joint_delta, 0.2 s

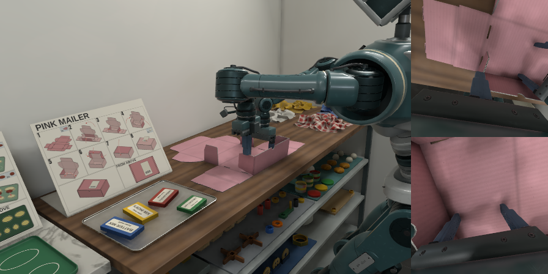R joints 83 15 -108 75 91 -64 -27, 499 -29 796, 0 10 -99, 100 -3 0, 90. L joints 93 32 -107 98 90 -74 66, 456 119 870, 0 0 -100, -1 -100 0, 0. Torso joints 377. Base. Camera -241 1124 1340, 63 -71 -32, -76 -65 -4

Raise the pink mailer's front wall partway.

R487496495489497510493501 L496489495471504506482501 B500500500
